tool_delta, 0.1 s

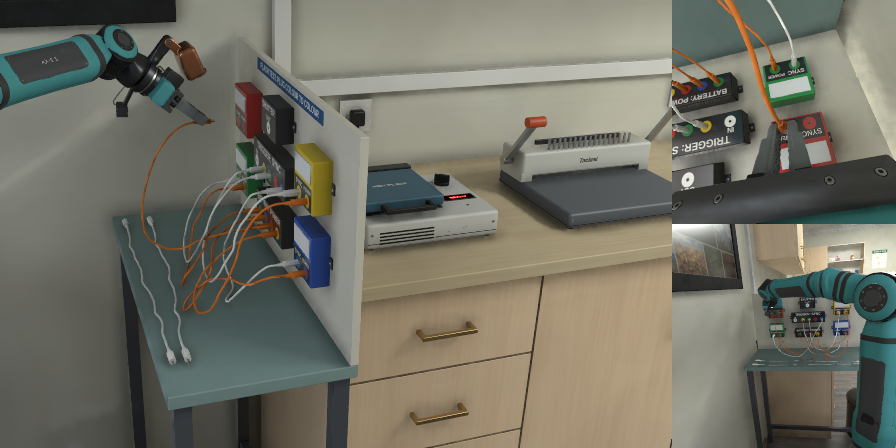R -265 522 1728, 71 64 28, -37 -1 93, 10. Base. Camera 797, 1 40 92, 100 -3 0

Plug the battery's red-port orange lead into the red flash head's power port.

R494499533503500502490 B500500500
